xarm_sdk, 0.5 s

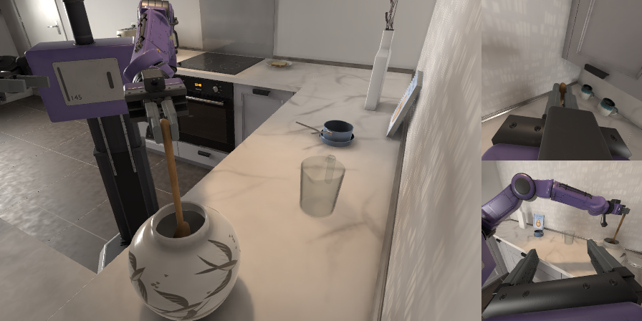R 397 -83 1289, 21 97 -7, 96 -20 21, 94. L 841 210 1323, 99 5 -12, 5 -100 0, 11. Camera 1238 206 1509, -81 24 -53, 29 96 -2
right.set_servo_cartesian([396.9, -82.8, 1289.2, 108.7, -77.3, 149.3])
right.set_gripper_position(850)
left.set_servo_cartesian([840.5, 210.2, 1323.4, 179.5, -83.0, 3.4])
left.set_gripper_position(101)

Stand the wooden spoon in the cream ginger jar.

right.set_servo_cartesian([396.7, -82.7, 1289.3, 108.6, -77.3, 149.5])
left.set_servo_cartesian([859.3, 210.1, 1209.6, 179.4, -77.4, 3.6])
left.set_gripper_position(0)
